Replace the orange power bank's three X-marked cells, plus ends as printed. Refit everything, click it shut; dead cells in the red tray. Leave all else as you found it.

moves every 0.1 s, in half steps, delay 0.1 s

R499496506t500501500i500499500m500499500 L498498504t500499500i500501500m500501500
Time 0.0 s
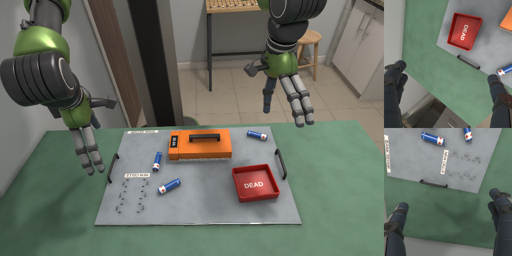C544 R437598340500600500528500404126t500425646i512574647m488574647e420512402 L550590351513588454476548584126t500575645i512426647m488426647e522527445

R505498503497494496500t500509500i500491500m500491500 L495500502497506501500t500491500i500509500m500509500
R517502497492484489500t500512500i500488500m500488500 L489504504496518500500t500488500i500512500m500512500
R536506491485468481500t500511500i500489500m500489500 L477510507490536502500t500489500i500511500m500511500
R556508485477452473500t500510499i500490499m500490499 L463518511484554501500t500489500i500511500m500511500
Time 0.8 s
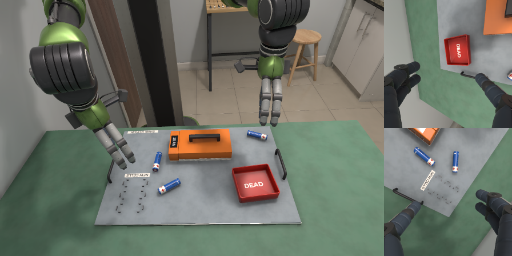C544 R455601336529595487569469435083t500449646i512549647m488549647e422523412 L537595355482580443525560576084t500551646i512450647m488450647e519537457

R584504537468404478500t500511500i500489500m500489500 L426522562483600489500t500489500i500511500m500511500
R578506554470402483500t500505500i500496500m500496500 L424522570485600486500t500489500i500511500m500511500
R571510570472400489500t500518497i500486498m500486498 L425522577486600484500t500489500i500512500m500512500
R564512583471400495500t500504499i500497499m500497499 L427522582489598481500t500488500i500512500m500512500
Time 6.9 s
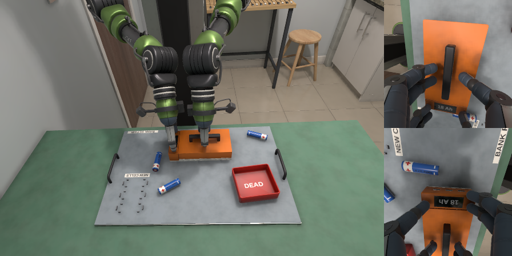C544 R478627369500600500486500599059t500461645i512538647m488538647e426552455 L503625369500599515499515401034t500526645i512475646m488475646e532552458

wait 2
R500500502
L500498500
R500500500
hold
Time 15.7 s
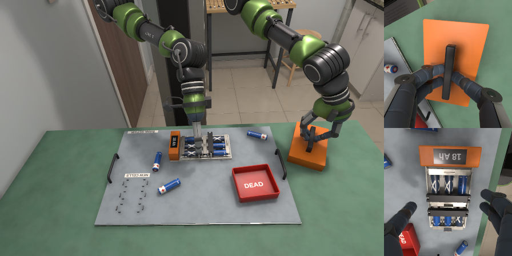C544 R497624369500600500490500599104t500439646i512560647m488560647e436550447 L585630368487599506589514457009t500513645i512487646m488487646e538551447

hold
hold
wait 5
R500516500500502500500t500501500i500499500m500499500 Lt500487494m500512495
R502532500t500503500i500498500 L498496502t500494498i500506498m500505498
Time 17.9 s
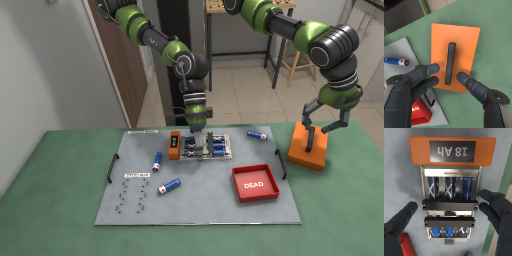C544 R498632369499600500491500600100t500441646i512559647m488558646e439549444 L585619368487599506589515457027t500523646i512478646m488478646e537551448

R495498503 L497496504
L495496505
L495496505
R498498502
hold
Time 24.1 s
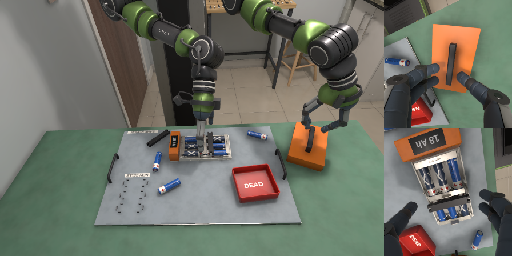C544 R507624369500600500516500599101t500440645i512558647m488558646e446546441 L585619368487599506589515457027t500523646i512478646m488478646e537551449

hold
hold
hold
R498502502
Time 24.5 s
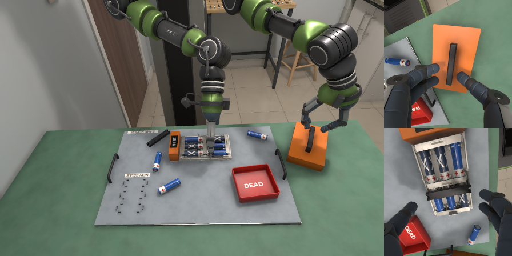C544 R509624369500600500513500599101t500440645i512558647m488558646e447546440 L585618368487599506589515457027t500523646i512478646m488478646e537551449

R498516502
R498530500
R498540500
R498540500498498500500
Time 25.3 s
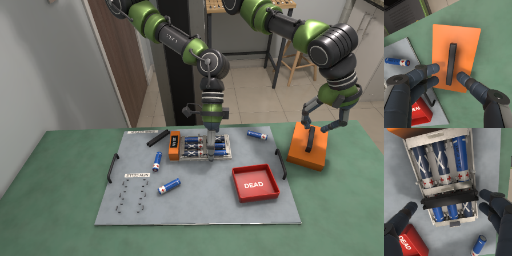C544 R509632368500600500512500599101t500440645i512558647m488558646e449545438 L585619368487599506589515457027t500523646i512478646m488478646e537551449

hold
Rt500504500i500497500m500495500
Rt500512500i500489500m500488500
Rt500512500i500489500
Rt500505500i500496500m500494500
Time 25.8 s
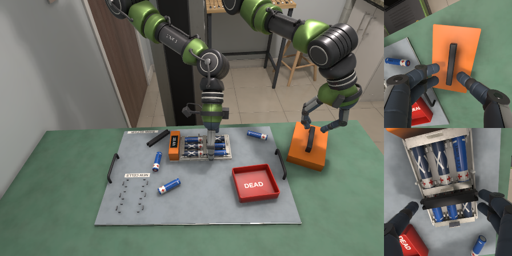C544 R509632369500600500512500599087t500447646i512553647m488551646e449545438 L585619368487599506589515457027t500523646i512478646m488478646e537551449

Ri500499500m500499500
Rt500507500i500494500m500496500
Rt500514499i500488500m500491500
Rt500518499i500485500m500487500
Rt500515499i500484500
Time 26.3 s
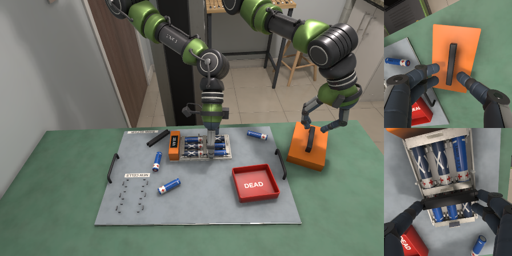C544 R509632369500600499512500599079t500452645i512554646m488542646e449545438 L585619368487599506589515457027t500523646i512478646m488478646e537551449

Rt500515499i500482500m500492499
Rt500511500i500485500m500498500
Rt500508500i500488500m500502500
Rt500506500i500489500m500505500
Rt500504500i500491500m500506500
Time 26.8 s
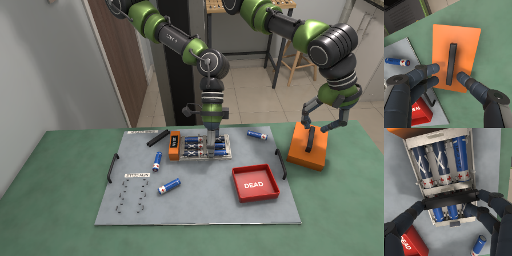C544 R509632368500600500512500599075t500453645i512554646m488536646e449545438 L585618368487599506589515457027t500523646i512478646m488478646e537551449

R498496502t500503500
R498482502i500492501m500503501
R496466501t500503501i500493501m500502501
R481456505500504500500t500505501i500492501
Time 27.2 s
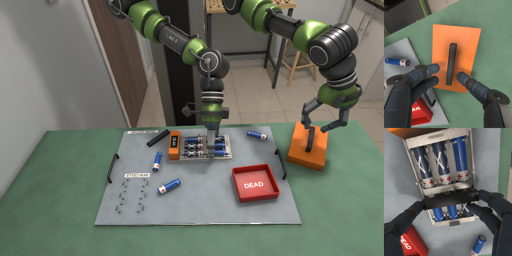C544 R509630368500600499512501599079t500451645i512554646m488542646e448545439 L585619368487599506589515457027t500523646i512478646m488478646e537551449

R458456508500508500500t500508500i500488501m500497500
R424466511500512500500t500513499i500485500m500493499
R391480514500518500500t500518498i500480500m500489499
R364492518502522500500t500516499i500482500m500493499
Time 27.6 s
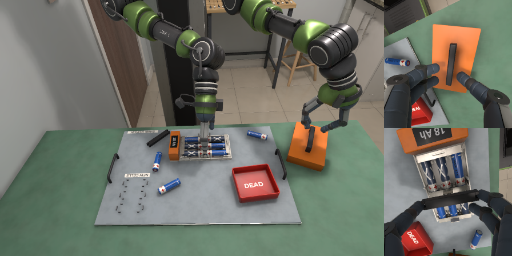C544 R501624370500600499517500599076t500453645i512554646m488538646e439549445 L585619368487599506589515457027t500523646i512478646m488478646e537551449

R349496520500524500500t500510500i500485500m500499500
R345498521500526500500t500506500i500487500m500504500
R345502523500526502500t500504501i500488501m500506501
R351510522500524502500t500503501i500490501m500506501 L500498502
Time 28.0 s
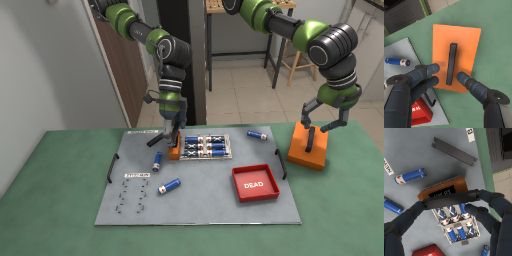C544 R474623373501600500532500595075t500453645i512555646m488536646e425552457 L585618368487599506589515457027t500523646i512478646m488478646e537551449

R362524520500522502500t500503500m500505500
R390544516500518502500i500492501
R422560511500514502500t500507500i500488501m500499500
R456562508t500511499i500485500m500496500
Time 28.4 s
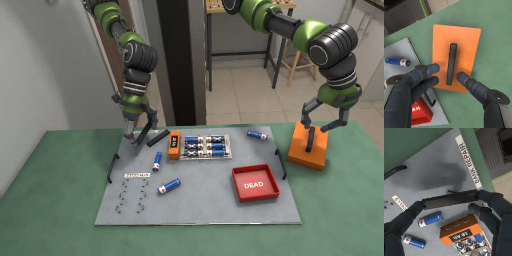C544 R451628376500600500544500590079t500451645i512554646m488541646e419552466 L585618368487599506589515457027t500523646i512478646m488478646e537551449

R481552503t500513499i500483500m500494500
R496532501i500485500
R500514502500500500500t500508500i500487500m500499500
Rt500505500i500489500m500503500
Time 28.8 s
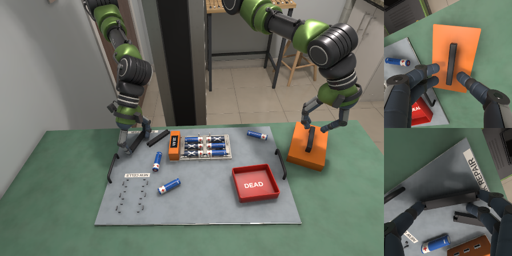C544 R448636376500600500546500589075t500453645i512554646m488536646e420552465 L585618368487599506589515457027t500523646i512478646m488478646e537551449

Rt500504500i500490500m500505500
Rt500503500m500505500
Rt500503500i500494500m500503500
Rt500501500i500498500m500499500
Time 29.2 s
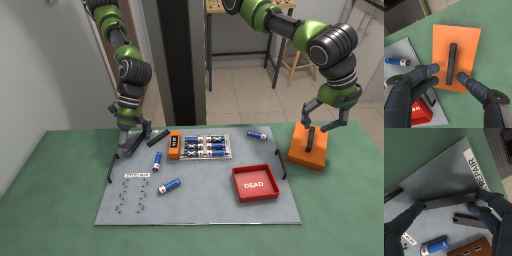C544 R448637376500600500546500589079t500451645i512554646m488541646e420552465 L585618368487599506589515457027t500523646i512478646m488478646e537551449

Rt500501500i500501500m500498500
Rt500499500i500502500m500499500
Rt500497500i500503500m500502500
Rt500495500i500504500m500504500
Rt500490500i500510500m500518500
Ri500506500
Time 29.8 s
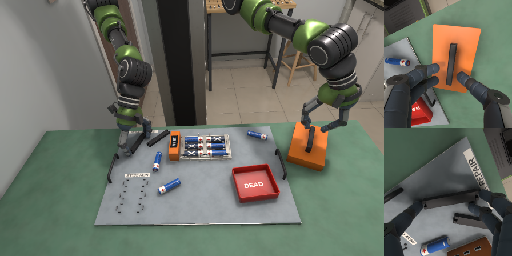C544 R448637376500600500546500589083t500449645i512558646m488541646e420552465 L585618368487599506589515457027t500523646i512478646m488478646e537551449

Ri500501501
Ri500495500
R498498502i500494501m500502500
R498490502i500496500
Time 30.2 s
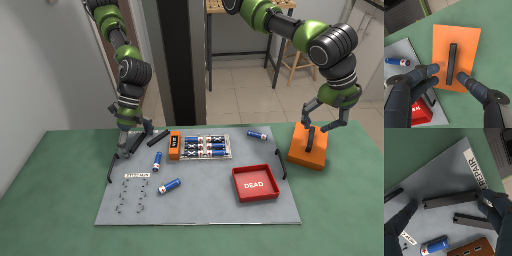C544 R448637376500600500546500589101t500441645i512561646m488557647e420552465 L585618368487599506589515457027t500523646i512478646m488478646e537551449

R500482502
R500474502
R500472502
R500478502
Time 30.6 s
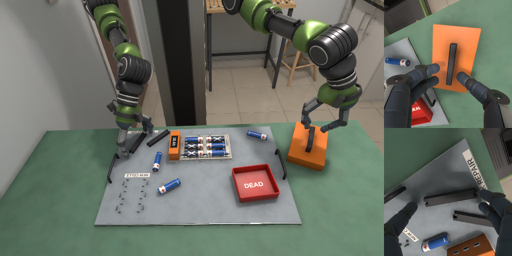C544 R448634376500600500546500589100t500441645i512558646m488558647e420552466 L585618368487599506589515457027t500523646i512478646m488478646e537551449

hold
hold
hold
R502486500500502500500t500505500i500495500m500496500
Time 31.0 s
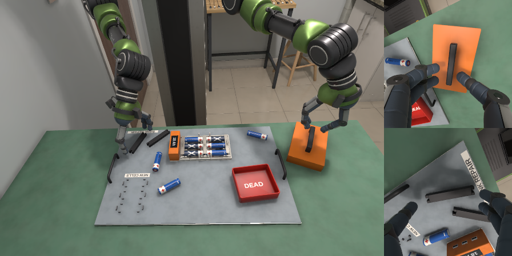C544 R448632376500600500546500589100t500441645i512558646m488558647e419552466 L585618368487599506589515457027t500523646i512478646m488478646e537551449

R508474499500506500500t500513500i500488500m500488500
R523466497500514498500t500513500i500488500m500488500
R537466497498522498500t500513500i500488500m500488500
R553468496500530498500t500513500i500488500m500488500
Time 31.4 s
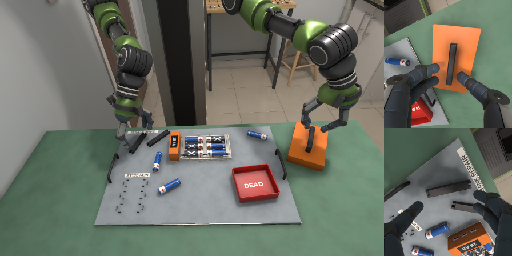C544 R451627376501600500552499585075t500454645i512546646m488546647e420552465 L585618368487599506589515457027t500523646i512478646m488478646e537551449

R566472494500538498500t500513500i500488500m500488500
R582480490501548496500t500512500i500488500m500488500
R595490488501556496500t500512500i500488500m500488500
R603496487503560494500t500512500i500488500m500488500
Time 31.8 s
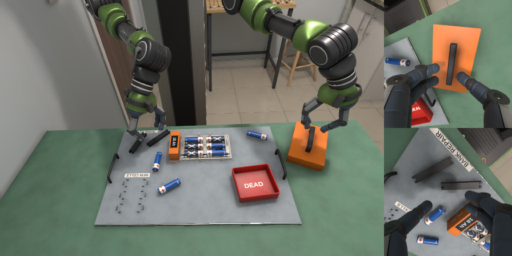C544 R463623374502600500570499571049t500467645i512534647m488534647e424552458 L585618368487599506589515457027t500523646i512478646m488478646e537551449

R607498490503562494500t500512500i500488500m500488500
R607498490503562494500t500501500i500499500m500498500
R605496489503560494500t500506499i500495499m500494499
R595496490505556497500t500501500i500498500m500498500
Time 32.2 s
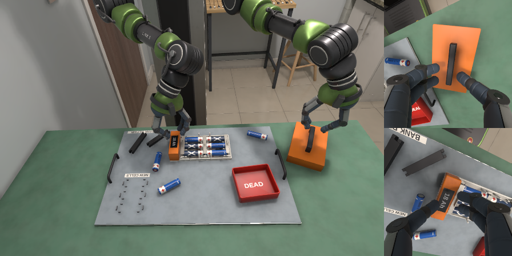C544 R485623372506600500593495536029t500477645i512524646m488524647e441548441 L585618368487599506589515457027t500523646i512478646m488478646e537551449

R584498490505550497500t500507499i500494499m500494499
R570500492503542496500t500501500i500498500m500498500
R560504493503536496500t500502500i500498500m500498500
R545506497503528496500t500508497i500494498m500493498
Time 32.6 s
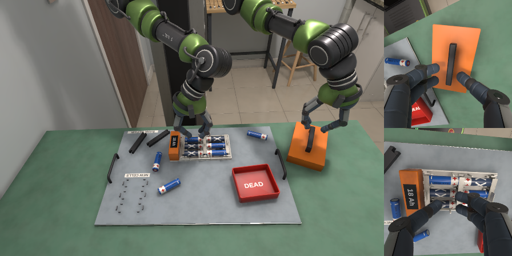C544 R499624370507600500599493508021t500482645i512520646m488519646e453541430 L585619368487599506589515457027t500523646i512478646m488478646e537551449

R533506499503520496500t500501500i500499500m500499500
R516504500500512498500t500506498i500495499m500495499
Rt500495502i500501501m500502501
Ri500501501
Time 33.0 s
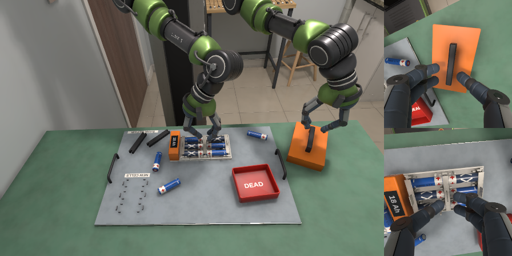C544 R503625369508600500600492498012t500486644i512516645m488515646e458537426 L585618368487599506589515457027t500523646i512478646m488478646e537551449

hold
hold
R498512502
R498524502
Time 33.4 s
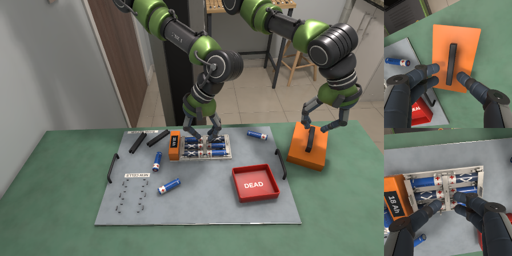C544 R503625369508600500600492498019t500481645i512517646m488518646e458537426 L585618368487599506589515457027t500523646i512478646m488478646e537551449

R500534502500500498500
R500532502
R500522502
hold
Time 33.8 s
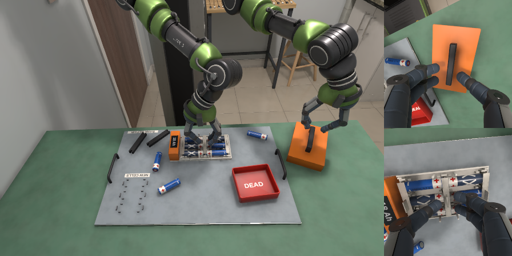C544 R503631369509600500600491498019t500481645i512517646m488518646e461534423 L585619368487599506589515457027t500523646i512478646m488478646e537551449

hold
hold
Rt500503500i500497500m500497500
Rt500504500i500496500m500496500
Rt500504500i500496500m500496500
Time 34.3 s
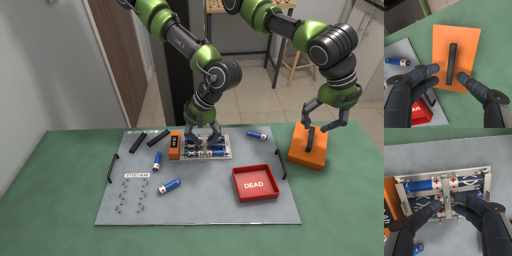C544 R503631369509600500600491498015t500483645i512516646m488516646e461534423 L585618368487599506589515457027t500523646i512478646m488478646e537551449

Rt500504500i500496500m500496500
Rt500504500i500496500m500496500
Rt500504500i500496500m500496500
Rt500504500i500496500m500496500
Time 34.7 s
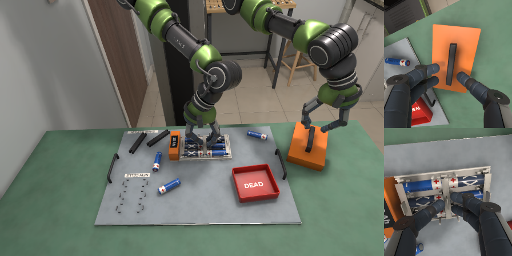C544 R503631369509600500600491498006t500488645i512511646m488511646e461534423 L585618368487599506589515457027t500523646i512478646m488478646e537551449

Rt500504500i500495500m500496500
Rt500504500i500495500m500495500
Rt500504500i500495500m500495500
Rt500501499i500499499m500499499
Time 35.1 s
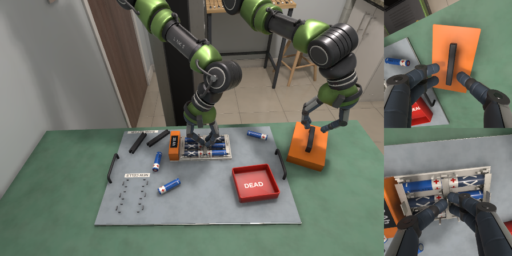C544 R503631369509600500600491498000t500491646i512507647m488507647e461534423 L585618368487599506589515457027t500523646i512478646m488478646e537551449

Rt500504497i500497498m500498498
Rt500507496i500495497m500496497
Rt500508497m500495498
Rt500507497
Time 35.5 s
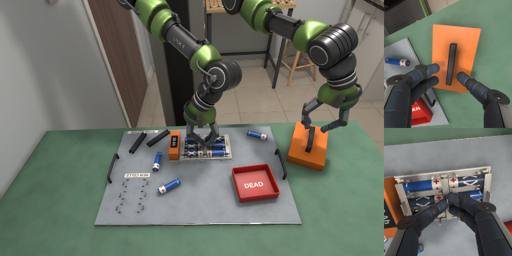C544 R503632369509600500600491498000t500492644i512507646m488507646e461534423 L585618368487599506589515457027t500523646i512478646m488478646e537551449

hold
hold
R498482502 L481498503500496500500t500497499i500501500m500501500
R498466502 L461498502500494500500t500493498i500505499m500504499
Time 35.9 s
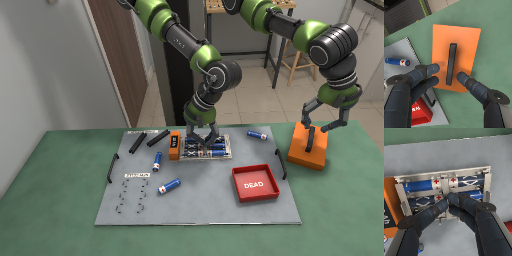C544 R503631369509600500600491498000t500493644i512507646m488507646e461535423 L584618368487599506589515457027t500522646i512478646m488478646e537551449

R494454501 L429500503500490502500t500497499i500502500m500501500
R483450504 L398500503499486504500t500493498i500505499m500505499
R459456506 L372500505499482504500t500503501i500499501m500500501
R428464509 L354500504501478506500
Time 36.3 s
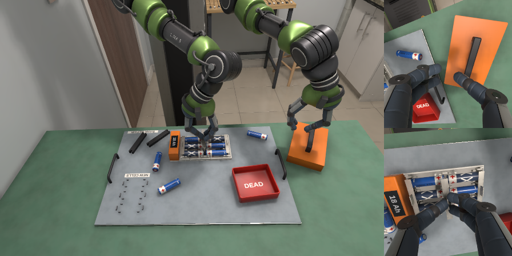C544 R501623369509600500600491498000t500493644i512507646m488507646e455539428 L568619368485599505592516464017t500516644i512482646m488482646e534552454

R395470513 L344502505501478506500
R370472515 L342502505501478508500i500499500
R356472517 L340502504501478508500
R352472518 L340502504501476508500
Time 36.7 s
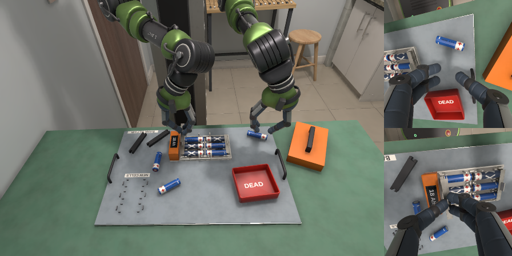C544 R480618371510600500600490499000t500493644i512507646m488507646e440547439 L541619369481598503595519477023t500521645i512480647m488480647e532552457

R350472518 L340502504503476509500
R350472518 L344502505503478509500
R350472518 L356502503503480509500
R352472516 L374502503503482507500
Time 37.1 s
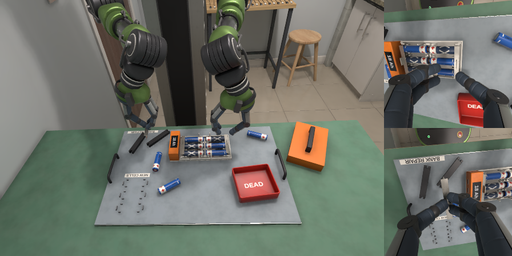C544 R453613374510600500599490498000t500493644i512507646m488507646e427551451 L513620369477597501597523491024t500521645i512480647m488480647e531552454

R352472516 L403500502503486507500
R354474517 L433500502501490504500
R366476516 L463500503
R385478513
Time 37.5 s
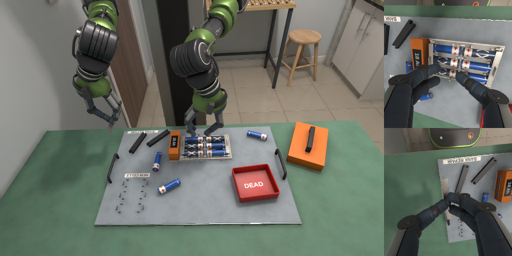C544 R427608377510599500599490498000t500493644i512507646m488507646e422552461 L499620369475597500597525498024t500521645i512480647m488480647e528551449

R415484512
R442488508
R469494503
Rt500505498i500494498m500494498
